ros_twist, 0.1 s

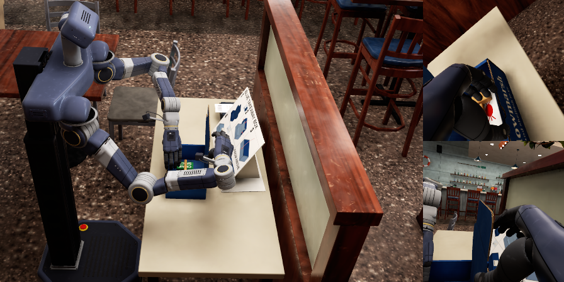R 542 -110 264, -33 72 -61, 37 70 61, 76, tips 15 1 124, 21 92 125, 4 92 126, -12 93 121, -27 93 108. L 376 -14 98, 0 0 -100, -9 100 0, 53, tips 15 -13 124, 21 -81 125, 4 -81 125, -12 -82 122, -28 -84 109. Base. Camera 433 -1498 1362, 6 79 -61, 100 -3 7

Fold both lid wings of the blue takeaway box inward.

right_twist: {linear: {x: -0.002, y: 0.002, z: 0.010}, angular: {x: 0.00, y: -0.88, z: 0.01}}
right_gripper: {position: 0.076}
right_thumb: {thumb_x: 0.000, thumb_y: 0.000, thumb_z: 0.000}
right_index: {index_x: 0.000, index_y: 0.000, index_z: 0.000}
right_middle: {middle_x: 0.000, middle_y: 0.000, middle_z: 0.000}
right_ring: {ring_x: 0.000, ring_y: 0.000, ring_z: 0.000}
right_little: {little_x: 0.000, little_y: 0.000, little_z: 0.000}
left_twist: {linear: {x: 0.000, y: 0.000, z: 0.000}, angular: {x: 0.00, y: 0.00, z: 0.00}}
left_gripper: {position: 0.054}
left_thumb: {thumb_x: 0.000, thumb_y: 0.000, thumb_z: 0.000}
left_index: {index_x: 0.000, index_y: 0.000, index_z: 0.000}
left_middle: {middle_x: 0.000, middle_y: 0.000, middle_z: 0.000}
left_ring: {ring_x: 0.000, ring_y: 0.000, ring_z: 0.000}
left_little: {little_x: 0.000, little_y: 0.000, little_z: 0.000}
cmd_vel: {linear: {x: 0.000, y: 0.000}, angular: {z: 0.00}}
